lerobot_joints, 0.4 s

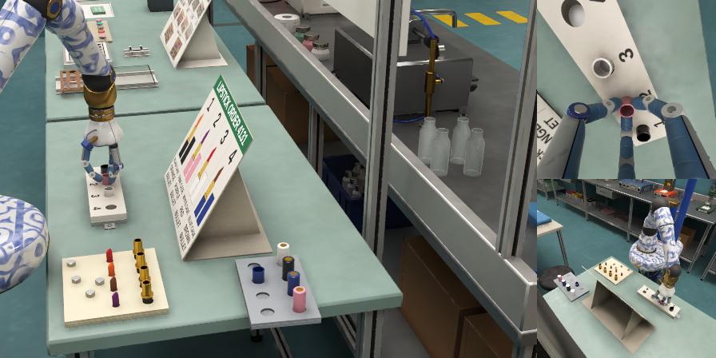R joints -33 40 20 103 -20 40 -58, 366 350 47, -1 0 -100, -54 84 0, 19, tips 0 -17 146, 16 9 146, -15 9 146. Torso joints 588. Base. Camera 315 -1475 883, 22 88 -43, 97 -24 0
{"j1.pos": -33.2, "j2.pos": 40.0, "j3.pos": 20.3, "j4.pos": 103.4, "j5.pos": -19.8, "j6.pos": 40.4, "j7.pos": -58.5, "grip.pos": 13, "thumb_x.pos": 0.0, "thumb_y.pos": -16.7, "thumb_z.pos": 145.6, "index_x.pos": 15.6, "index_y.pos": 8.6, "index_z.pos": 145.5, "middle_x.pos": -15.0, "middle_y.pos": 8.8, "middle_z.pos": 146.2, "t1.pos": 587.8, "forward.pos": 0.0, "left.pos": 0.0, "turn_left.pos": 0.0}

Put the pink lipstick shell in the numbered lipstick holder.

{"j1.pos": -33.6, "j2.pos": 41.3, "j3.pos": 19.8, "j4.pos": 103.3, "j5.pos": -20.3, "j6.pos": 39.3, "j7.pos": -58.1, "grip.pos": 3, "thumb_x.pos": 0.0, "thumb_y.pos": -8.8, "thumb_z.pos": 142.3, "index_x.pos": 4.4, "index_y.pos": 2.3, "index_z.pos": 140.3, "middle_x.pos": -3.7, "middle_y.pos": 2.9, "middle_z.pos": 140.9, "t1.pos": 587.8, "forward.pos": 0.0, "left.pos": 0.0, "turn_left.pos": 0.0}
